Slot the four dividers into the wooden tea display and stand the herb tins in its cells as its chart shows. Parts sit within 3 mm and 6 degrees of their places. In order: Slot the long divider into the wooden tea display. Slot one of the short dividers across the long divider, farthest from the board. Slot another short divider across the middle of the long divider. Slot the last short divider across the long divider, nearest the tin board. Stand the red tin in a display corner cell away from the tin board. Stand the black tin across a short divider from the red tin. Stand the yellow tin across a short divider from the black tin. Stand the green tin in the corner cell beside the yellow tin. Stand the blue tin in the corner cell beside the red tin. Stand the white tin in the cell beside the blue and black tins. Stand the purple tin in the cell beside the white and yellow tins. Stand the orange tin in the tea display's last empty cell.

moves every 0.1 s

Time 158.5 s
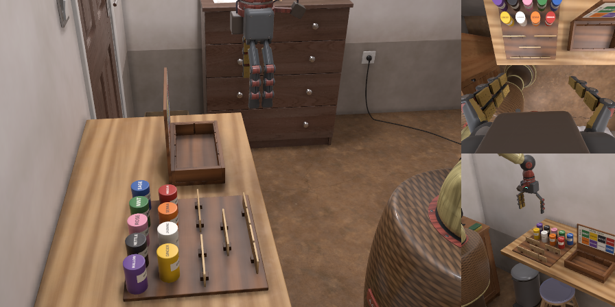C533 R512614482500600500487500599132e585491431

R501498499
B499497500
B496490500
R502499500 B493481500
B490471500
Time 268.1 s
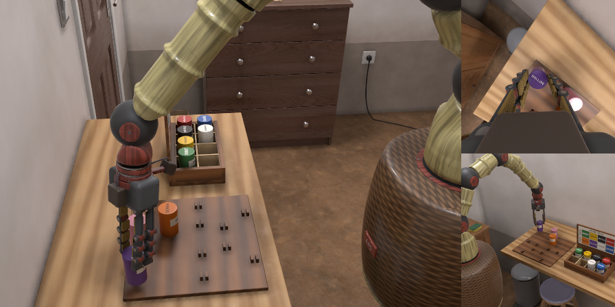C533 R452676434490599490429500570044e534536448

R508457527
R511463540
R513475549
R513484553
R514490553
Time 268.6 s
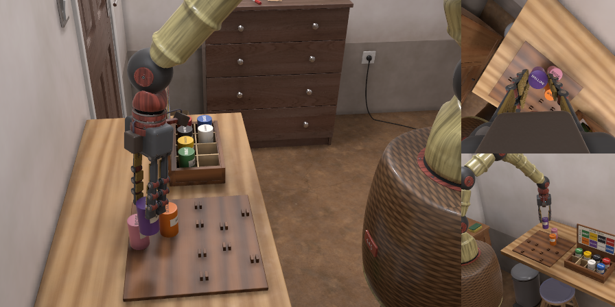C533 R458662456490599489429500570044e543524458

R515493554
R516494554
R517495554501500500500
R516495554
R516495554
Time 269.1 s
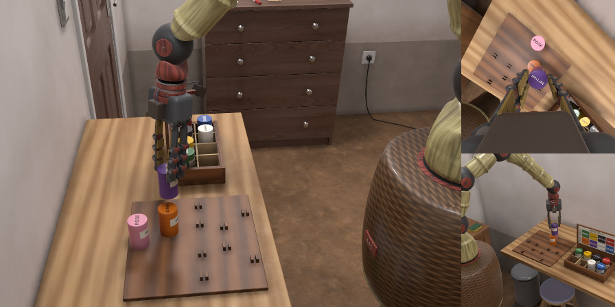C533 R466659484490599489429500570044e548521472

R515495553
R515495553
R516495553
R516494553
R516494553
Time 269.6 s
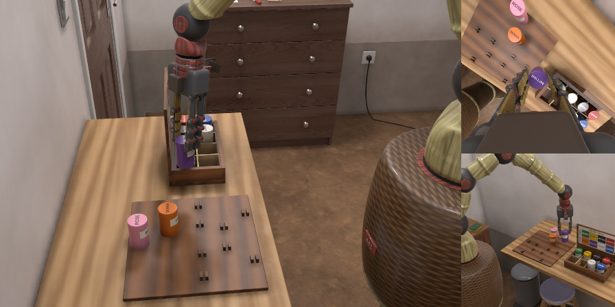C533 R474658512490599489429500570044e553521485

R515494552
R515496552
R516497552
R516501552
R515506551
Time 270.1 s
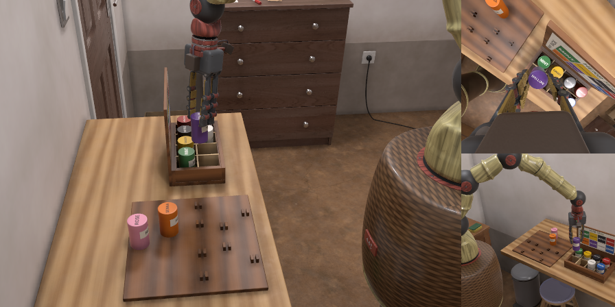C533 R481657540490599490428500570044e556523498

R513516544
R510524531
R506526517
R503520505
R502510499
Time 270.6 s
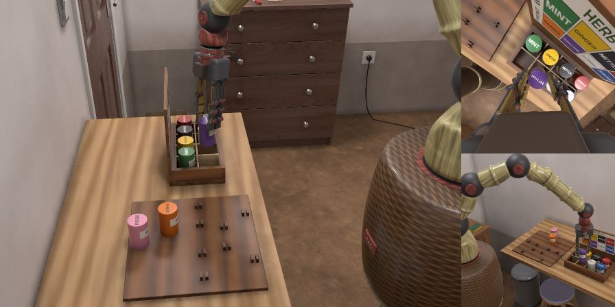C533 R485669552491599490429501570044e554532508

R501502498
hold
hold
hold
hold
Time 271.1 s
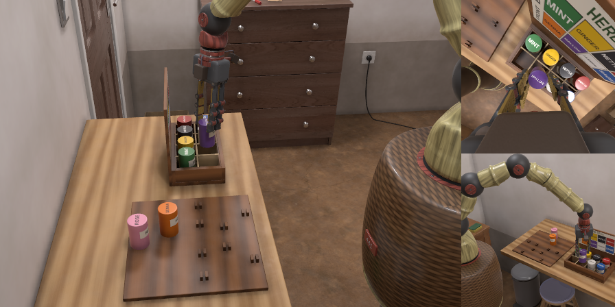C533 R485669552490599490429500570044e554533508

R501498498
hold
hold
hold
R502508498501501501500
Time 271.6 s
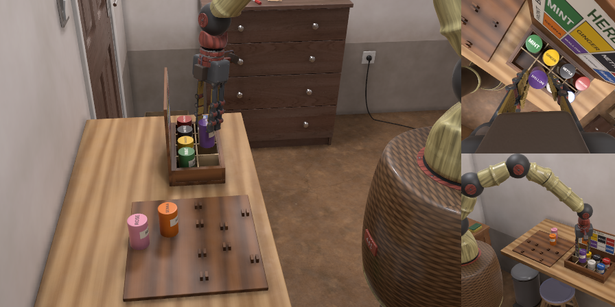C533 R485670551490599490429500570044e554532508

R502518497
R502525497
R501524499
R502518499
R502510499
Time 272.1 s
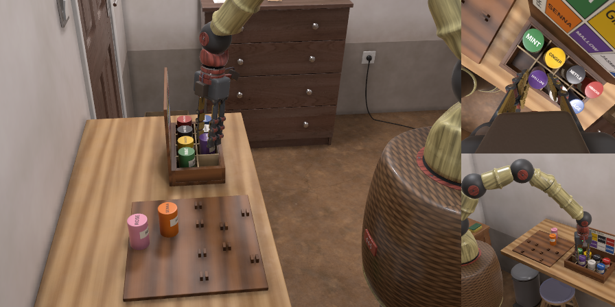C533 R485682551490599491429499571044e551539510

R501503499
R501502499500500500508
hold
hold
hold
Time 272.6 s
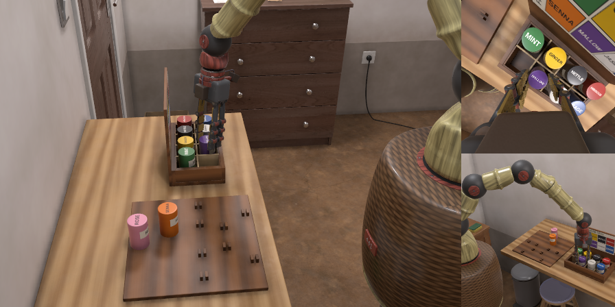C533 R485683551490599491429499571051e550540511

hold
hold
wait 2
R501489499
R501480497
R499470487
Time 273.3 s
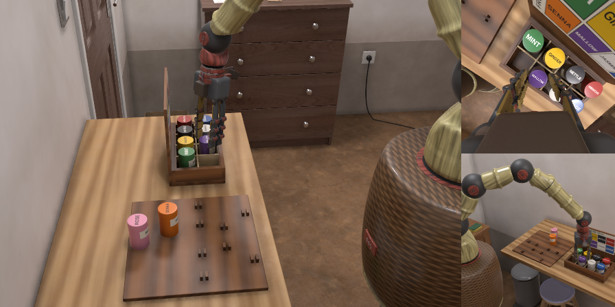C533 R485679551490599491429499571052e551538510

R497468474
R493473460
R491483451
R490492448
R490494448
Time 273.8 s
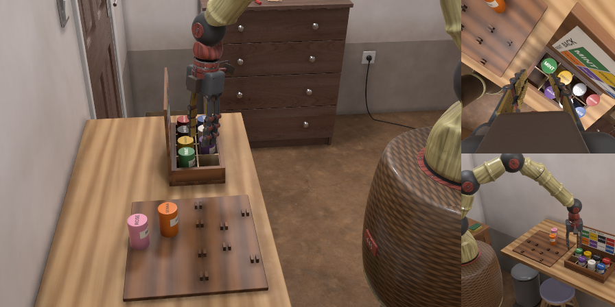C533 R481669531490599492429499571052e552528497

R490495448
R490495448
R488495448
R486494448
R486494449
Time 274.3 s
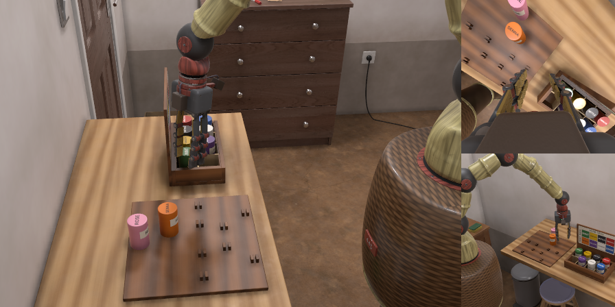C533 R474667504490599492429499571052e550524483

R486495449
R485498449499499500500
R484501451
R487509460
R491515470
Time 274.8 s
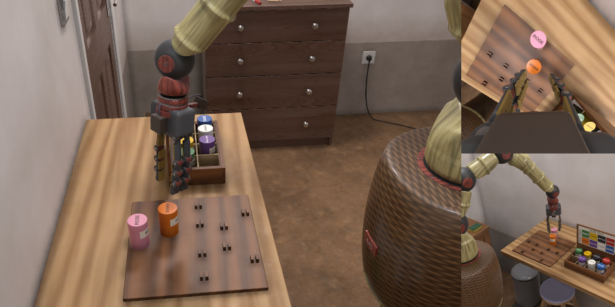C533 R465668479490599491429499570052e545525471

R496517484
R499513495
R502506501
R502500501
hold
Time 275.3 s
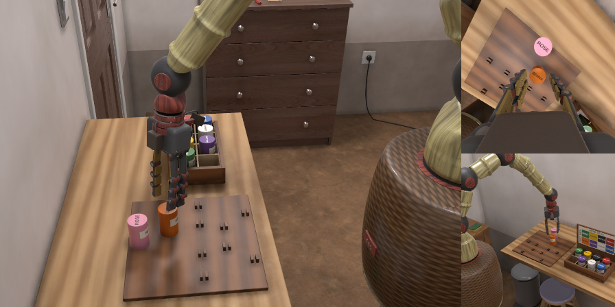C533 R464674475490599491429500570052e541529469

hold
R501505499
R501511499
R502516500
R501516500499500500490
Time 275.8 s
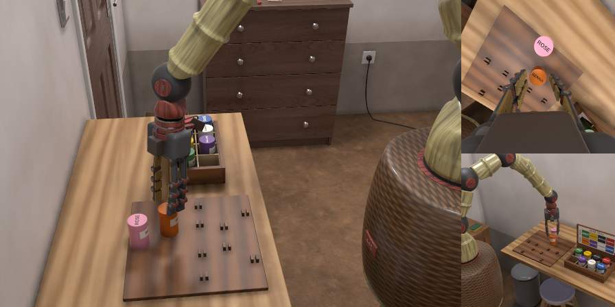C533 R464678475490599490429500570052e540531470

R502513500
R502508500
R501503500
Re493501499
hold
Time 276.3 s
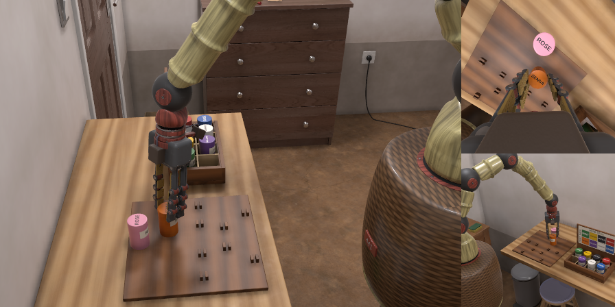C533 R464683475490599490429500570044e537534471

hold
hold
hold
R502489500
R503479504
R509471518
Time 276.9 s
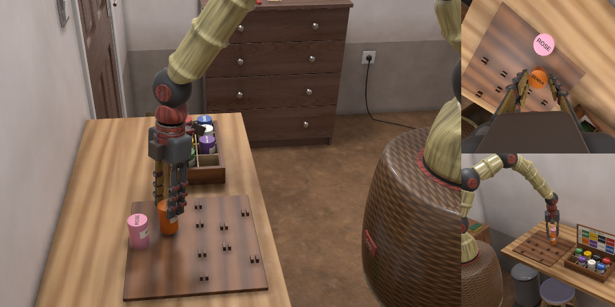C533 R464679476490599490429500570044e539532471

R517472533
R522477544501500500500
R524485549501500500500
R524490551
R523492551
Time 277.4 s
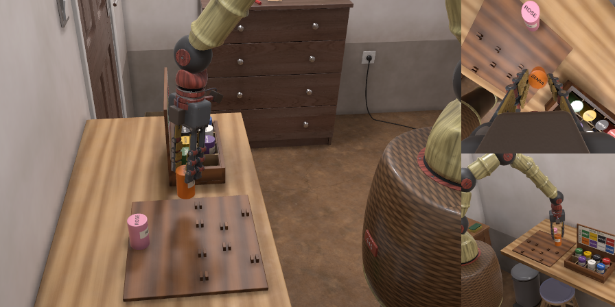C533 R475670497490599490429499570044e549524481

R521491551
R520491551501501500500
R517491553
R514492553
R511496548
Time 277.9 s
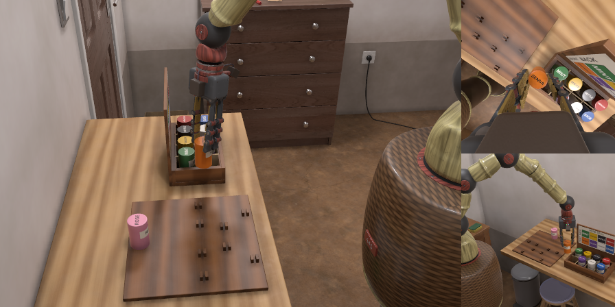C533 R484666525489599490429499571044e555523494

R508501539501500500500
R506507522
R503509508
R502507500
hold
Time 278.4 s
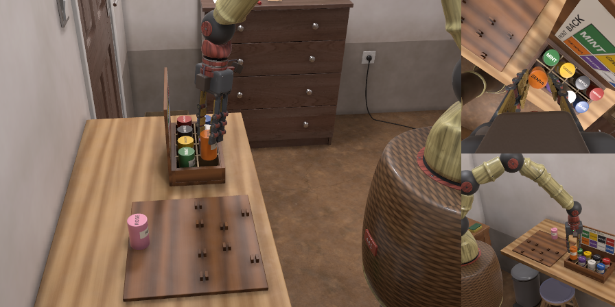C533 R486670536489599491429499571044e555527500

hold
hold
hold
R501507499
R501517498500499500500
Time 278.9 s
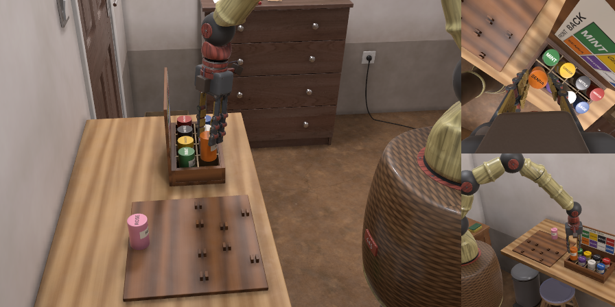C533 R486672536489599491429499571044e555528501

R501524498
R500523499
R501517499
R502510499
R502504499
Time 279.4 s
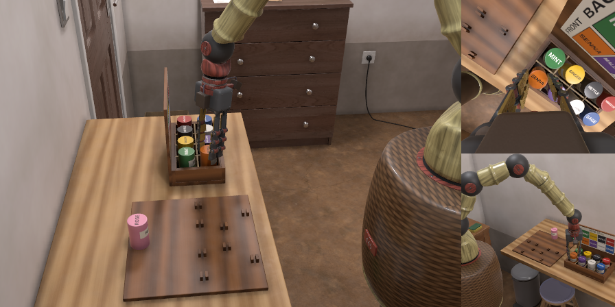C533 R486682536490599491429499570044e551534503

R502502499500500500508
hold
hold
R501499499
R501499499
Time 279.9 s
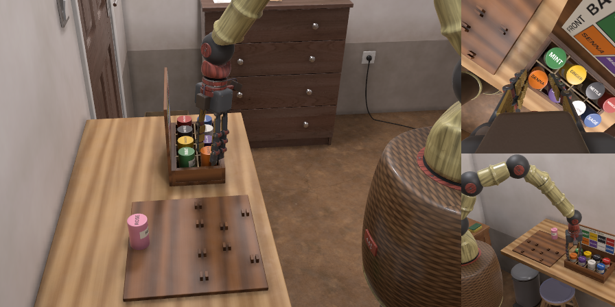C533 R486683536490599491429499570052e550535503

hold
hold
hold
R501489499
R502479499
R504465500
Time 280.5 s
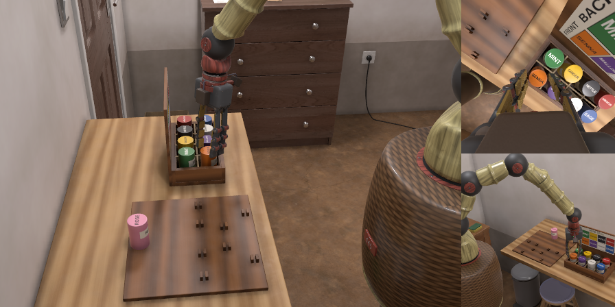C533 R486678536490599491429499570052e552533502

R510457500500500500518
R521455502
R531461502
R534469502
R530476503
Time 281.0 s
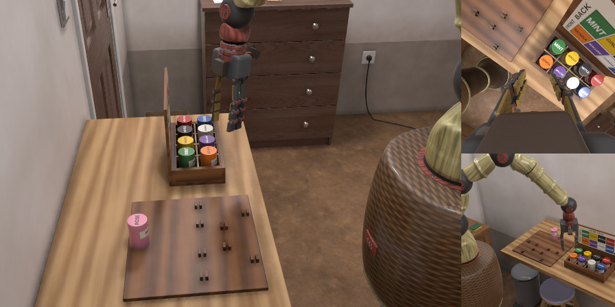C533 R499659537489599491429498570060e565518498

R522484502
R514490501
hold
R502497499
hold
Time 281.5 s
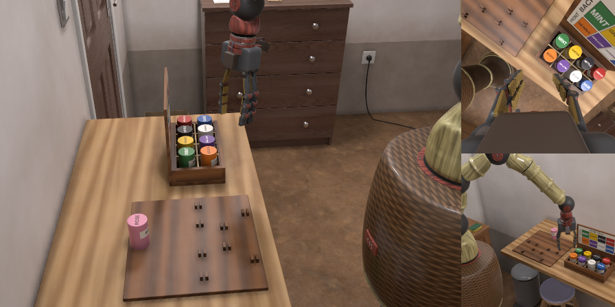C533 R503656538490599491429499570070e569515496

hold
hold
R502498499
R502498499
R502498499
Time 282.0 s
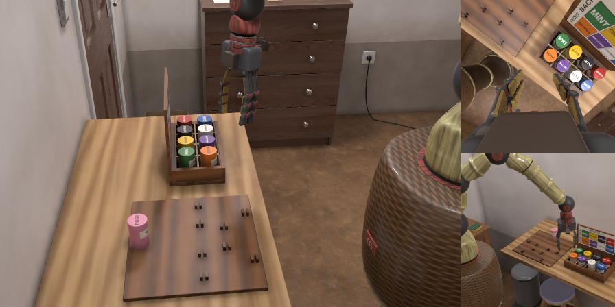C533 R504655538490599491429499570070e569514496

R502498499
hold
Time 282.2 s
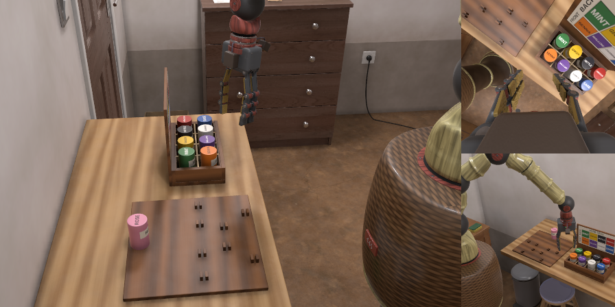C533 R504655538490599491429499570070e570514496

hold
hold
hold
hold
hold
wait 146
done
